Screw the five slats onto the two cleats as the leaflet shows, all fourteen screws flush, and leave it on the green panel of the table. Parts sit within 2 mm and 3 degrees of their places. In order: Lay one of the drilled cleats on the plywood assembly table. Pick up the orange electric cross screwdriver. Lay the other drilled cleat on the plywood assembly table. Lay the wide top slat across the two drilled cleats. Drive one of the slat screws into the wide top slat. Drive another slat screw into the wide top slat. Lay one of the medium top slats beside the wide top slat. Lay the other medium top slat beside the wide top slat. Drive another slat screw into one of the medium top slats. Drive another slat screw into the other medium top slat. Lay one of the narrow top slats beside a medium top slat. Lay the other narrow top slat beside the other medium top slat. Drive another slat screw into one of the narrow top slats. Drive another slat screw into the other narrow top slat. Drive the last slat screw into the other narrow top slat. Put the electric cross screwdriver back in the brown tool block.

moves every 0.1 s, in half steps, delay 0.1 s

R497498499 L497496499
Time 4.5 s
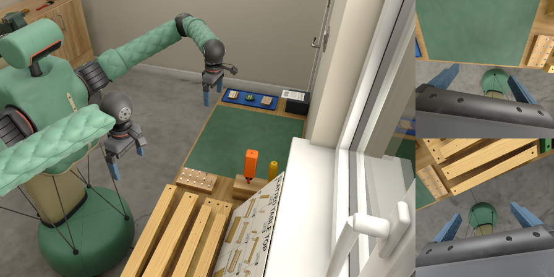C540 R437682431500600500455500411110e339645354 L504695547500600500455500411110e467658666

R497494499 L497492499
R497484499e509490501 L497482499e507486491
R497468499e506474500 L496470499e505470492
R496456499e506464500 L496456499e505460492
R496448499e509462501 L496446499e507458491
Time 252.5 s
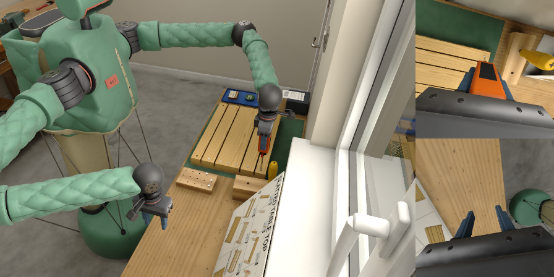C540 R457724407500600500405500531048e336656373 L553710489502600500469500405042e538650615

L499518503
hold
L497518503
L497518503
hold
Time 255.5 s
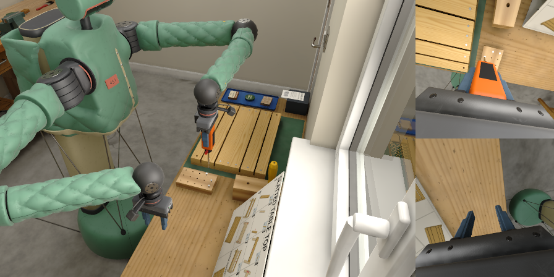C540 R457724407500600500405500531048e336656373 L498703485502600500468500405042e537644605

hold
hold
hold
hold
hold
L498506505
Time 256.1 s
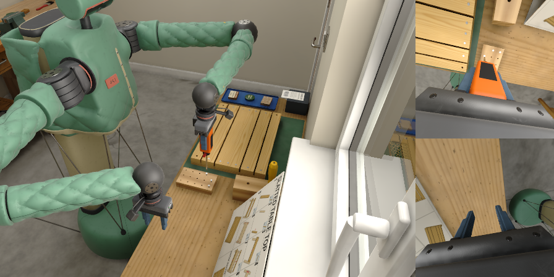C540 R457724407500600500405500531048e336655373 L497706484502600500468500405042e537644604

L498516505
L497520503
L499514503
L499510503
L499508503
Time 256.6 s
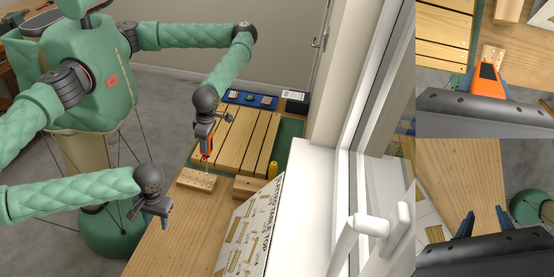C540 R457724407500600500405500531048e336655373 L497710485502600500468500405042e537647604

L496506502
hold
hold
hold
L499498503
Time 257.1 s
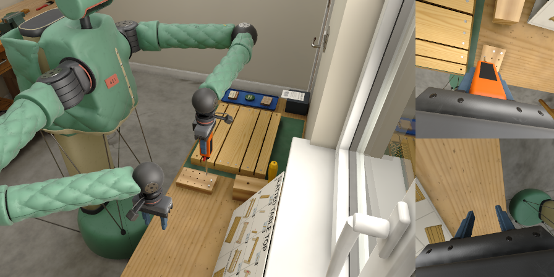C540 R457724407500600500405500531048e336655373 L497711485502600499468500405042e537648604

L499492503
L499484503
L499476503
L497466503
L496458502
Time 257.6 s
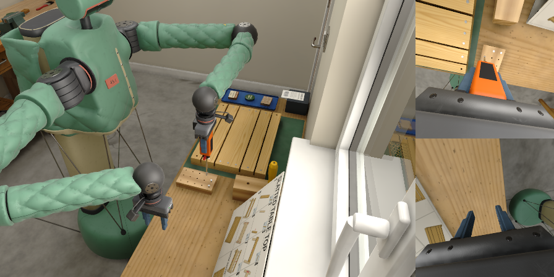C540 R457724407500600500405500531048e336655373 L497709485502600500468500405042e537647604

L498454501
L502454504
L508448512
L518446525
L537462549
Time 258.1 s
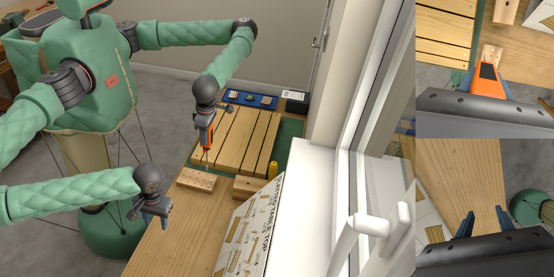C540 R457724407500600500405500531048e336655373 L497699485502600499468500405042e537642605

L556480571e504500573
L568492584e503506591
L572494588e499508592
L573496590e496512589
L573496590e493514593
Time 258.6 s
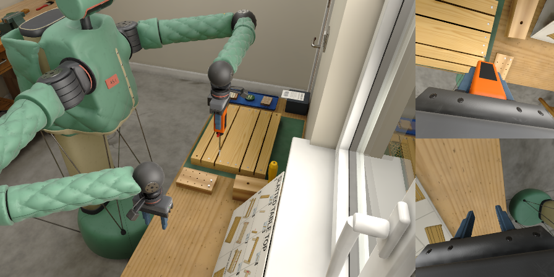C540 R457724407500600500405500531048e336656373 L512694502502600499468500405042e537640627

L573496590e489510588
L575496589e486510587
L575494589e484510582
L573496590e481508576
L574496592
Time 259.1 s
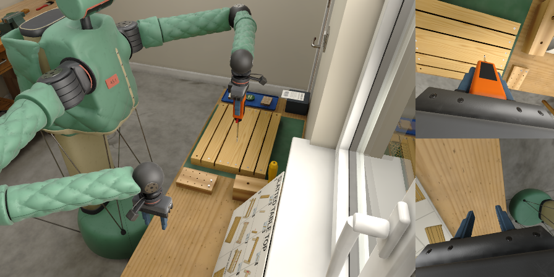C540 R457724407500600500405500531048e336656373 L532694525502600499468500405042e534642652

L573496590
L572496588
L574496587e478508558
L572496588e477506556
L573494590e477508552
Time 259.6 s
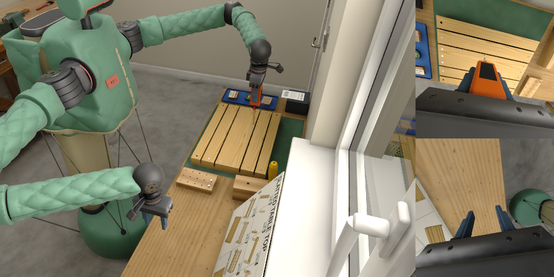C540 R457724407500600500405500531048e336656373 L552694549501600499468500405042e527645673

L574496592e476510550
L573498590e477506543
L572496588
L571494586
L565496578
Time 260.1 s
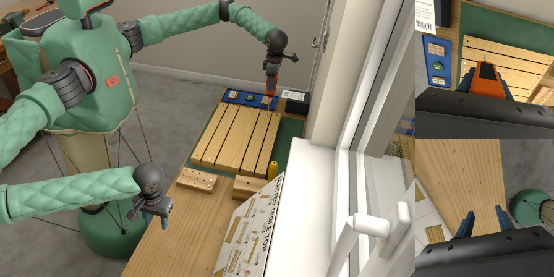C540 R457724407500600500405500531048e336656373 L572694572501600499468500405042e520646688

L554500568
L540510550e495506509
L523518531e499508503
L509514516e503506497
hold
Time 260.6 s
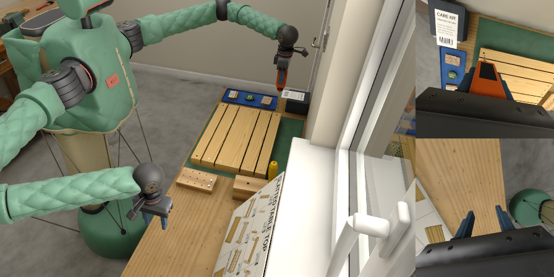C540 R457724407500600500405500531048e336656373 L585697587502600499468500405042e516648694

hold
hold
hold
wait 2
L498496501
hold
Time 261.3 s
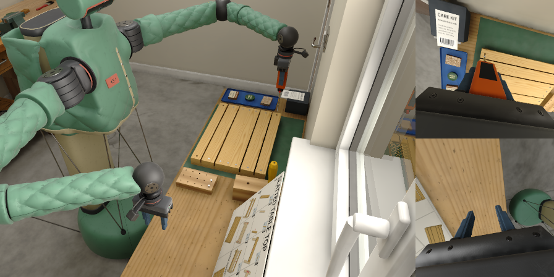C540 R457724407500600500405500531048e336656373 L585698587502600500468500405042e516648695

L498496501
hold
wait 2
L498508501
L498520501
L499526503
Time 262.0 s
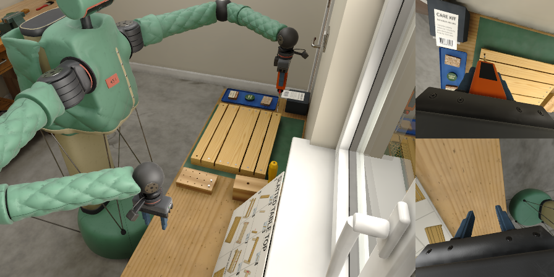C540 R457724407500600500405500531048e336656373 L585700587502600500468500405042e516649694

L499520503
L499518503
L499518503
L499516503
L499514503
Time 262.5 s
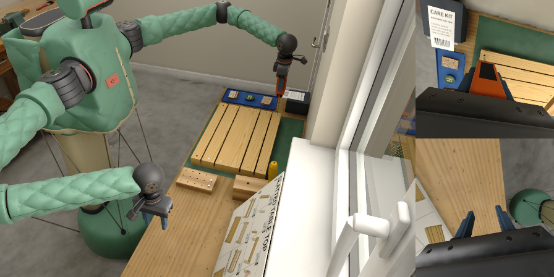C540 R457724407500600500405500531048e336656373 L585706587502600500468500405042e516651694

L498510501
L496508502
hold
hold
hold
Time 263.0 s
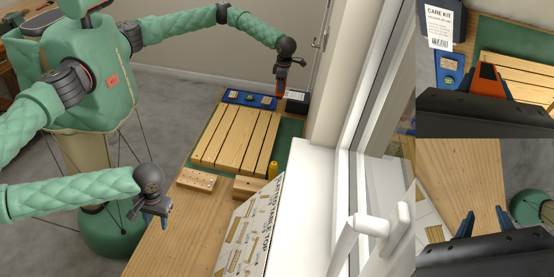C540 R457724407500600500405500531048e336656373 L585709587502600500468500405042e516653694

L499500503
L499504503
L499510503
L499516503
L499518503
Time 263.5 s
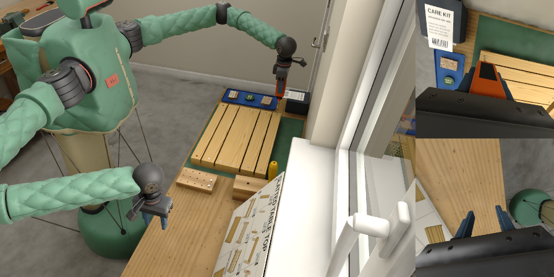C540 R457724407500600500405500531048e336656373 L585709587502600500468500405042e516653694

L499520503
hold
L499520503
hold
L497520503
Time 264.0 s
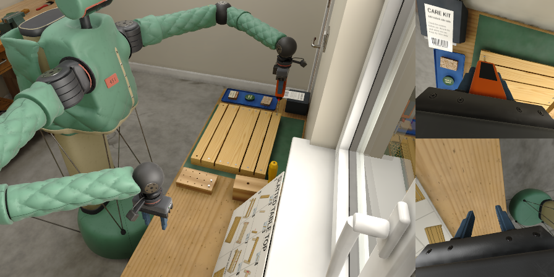C540 R457724407500600500405500531048e336655373 L585709587502600500468501405042e517653694

L497520503
hold
hold
hold
L499520503
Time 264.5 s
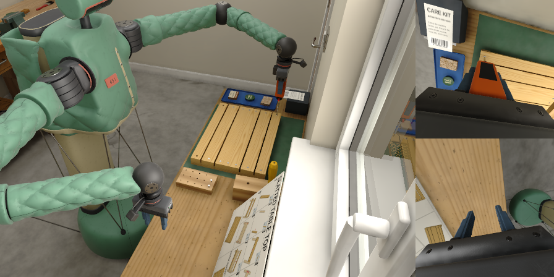C540 R457724407500600500405500531048e336655373 L585709587502600500469501405042e517653694

hold
hold
hold
L497518503
L497518503
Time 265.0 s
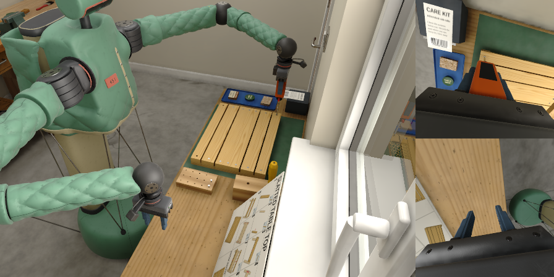C540 R457724407500600500405500531048e336655373 L585710587502600500469501405042e517654694

L497518503
hold
L498518501
L498518501
L499520503
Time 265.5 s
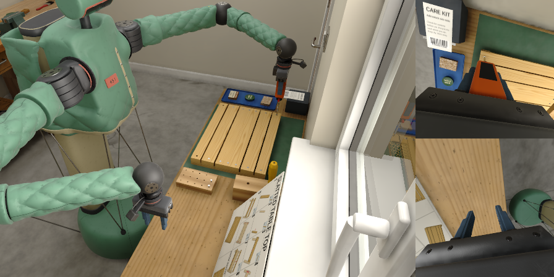C540 R457724407500600500405500531048e336655373 L585710587502600500469501405042e517654694

hold
L497518503
hold
L497518503
L499520503
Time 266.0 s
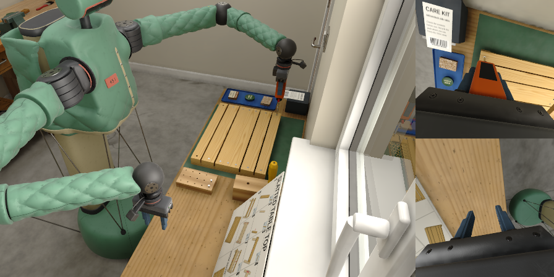C540 R457724407500600500405500531048e336655373 L585711587502600500469501405042e517654694

hold
hold
hold
hold
L497502503
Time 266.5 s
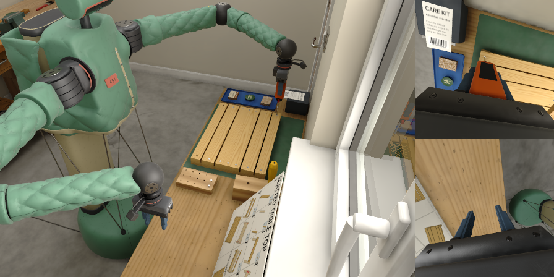C540 R457724407500600500405500531048e336655373 L585711587502600500470501405042e517654694

L497486503
L497470503
L496456500
L486448489
L477452473
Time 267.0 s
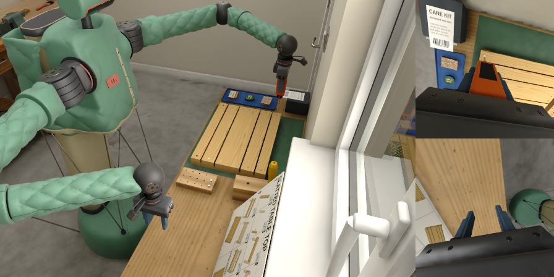C540 R457724407500600500405500531048e336656373 L585706586502600499468500405042e516653694

L462470449e520486467
L448486427
L438496414
L431498408
L428496407e534496434
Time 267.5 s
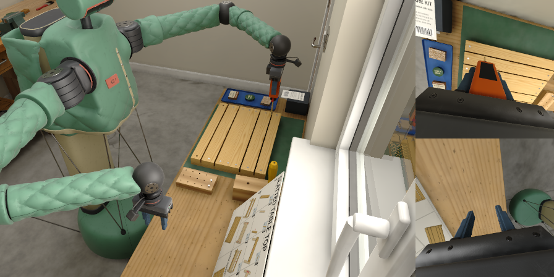C540 R457724407500600500405500531048e336656373 L573701569502600500468500405042e521650687

L431494410
L432494412
L432498410
L433496409e532500420
L433496407e531496416
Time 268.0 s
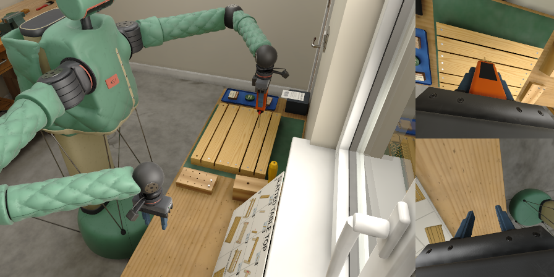C540 R457724407500600500405500531048e336656373 L555701545502600500468500405042e528649671

L431494410e528494411
L432496412e527502407
L432494410e524502406
L432496410e521498399
L431496408e518502398
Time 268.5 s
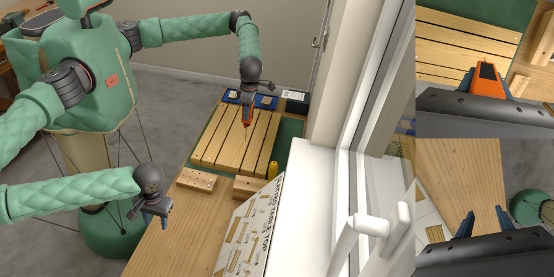C540 R457724407500600500405500531048e336656373 L535701517502600500468500405042e536647644

L434494411e514498398
L432496410
L431496410
L433494409
L431494408e497500385
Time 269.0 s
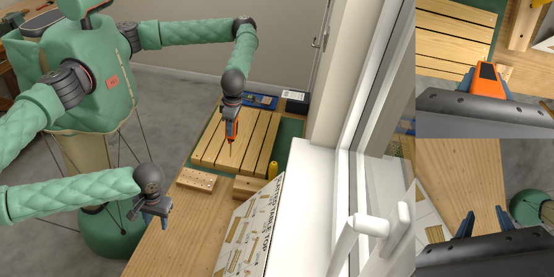C540 R457724407500600500405500531048e336656373 L520701496502600500468500405042e538647623

L431494408e493500385
L435494413e489504391
L438500420e486506399
L448506433e485510412
L466516458e488516439
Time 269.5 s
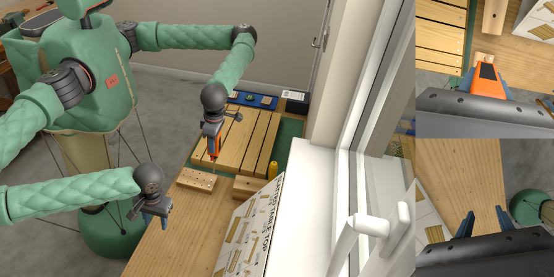C540 R457724407500600500405500531048e336655373 L503701472502600500468501405042e536646596

L482522479e493520466
L494518496e497518484
hold
hold
L497496503
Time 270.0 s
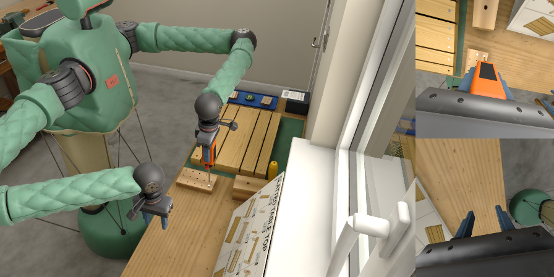C540 R457724407500600500405500531048e336655373 L500705468502600499468500405042e535648589

hold
hold
L500506504
L498518505
L498520505
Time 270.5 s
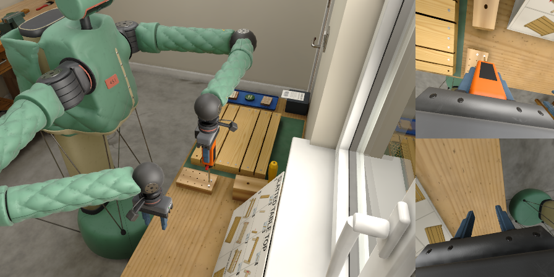C540 R457724407500600500405500531048e336655373 L499707468502600500468500405042e535649589

L499514503
L499510503
L498508501
L496504502
L499506503
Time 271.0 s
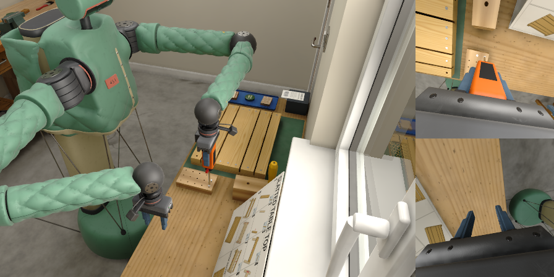C540 R457724407500600500405500531048e336655373 L499711468502600500468500405042e535651589

L499504503
hold
L498496501
L496492502
L496484502
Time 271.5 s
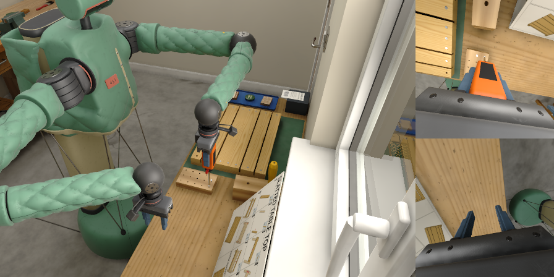C540 R457724407500600500405500531048e336655373 L499711468502600500468500405042e535652589

L497474503
L499464503
L499458503
L499454503e497476493
L498454505
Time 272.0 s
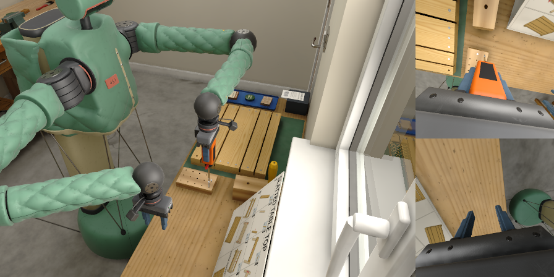C540 R457724407500600500405500531048e336655373 L499704468502600499468500405042e535649589

L497448512
L492448526
L484462553
L476480579
L471492596
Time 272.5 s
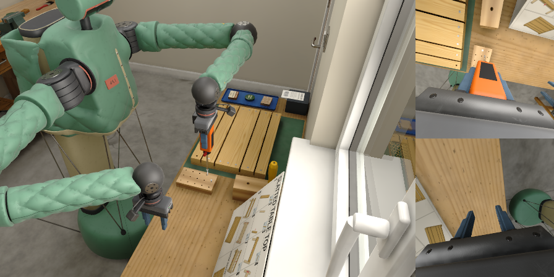C540 R457724407500600500405500531048e336656373 L497694475502600499468500405042e535642594

L469494602e509504570
L468496604e507502576
L469496602e505502575
L470500590e502508565
L475502577e501508556
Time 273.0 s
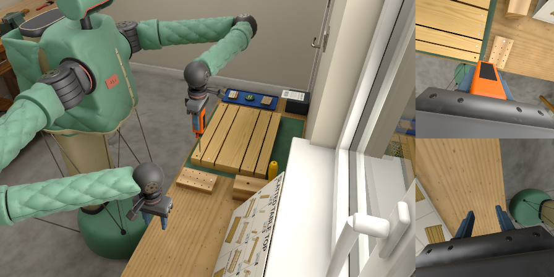C540 R457724407500600500405500531048e336656373 L489694501502600499468500405042e538642616

L482512554e500514535
L490518533e501514522
L493514514
hold
hold
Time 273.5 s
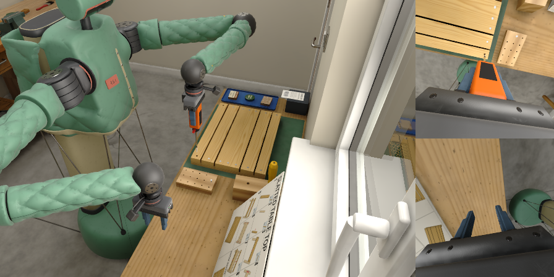C540 R457724407500600500405500531048e336656373 L486698511502600499468500405042e538644625

hold
hold
hold
L500510504
L500522504
L499526503
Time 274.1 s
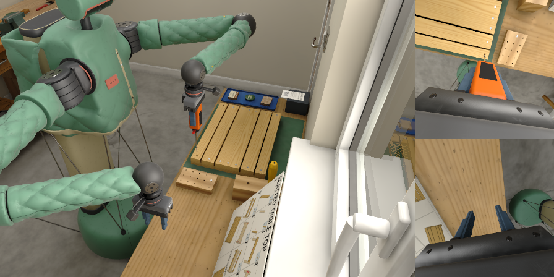C540 R457724407500600500405500531048e336656373 L486700511502600500468500405042e538644626

L499520503
L497518503
L497518503
L497516503
L499514503
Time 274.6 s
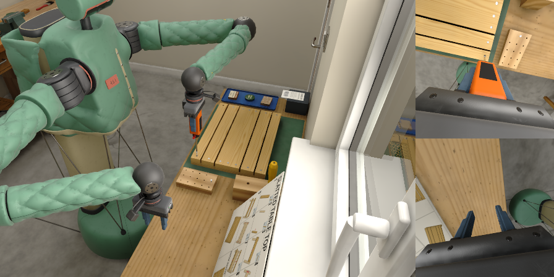C540 R457724407500600500405500531048e336656373 L486706511502600499468500405042e538649626

L499510503
L499506503
hold
hold
L499500503
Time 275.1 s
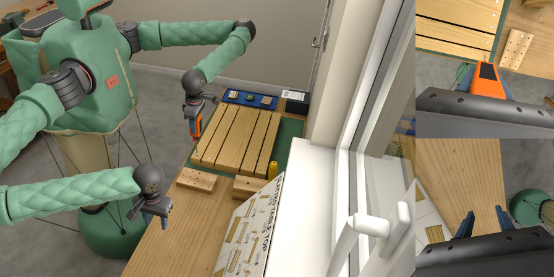C540 R457724407500600500405500531048e336656373 L486709511502600499468500405042e538651626

hold
hold
L499502503
L499508503
L499512503
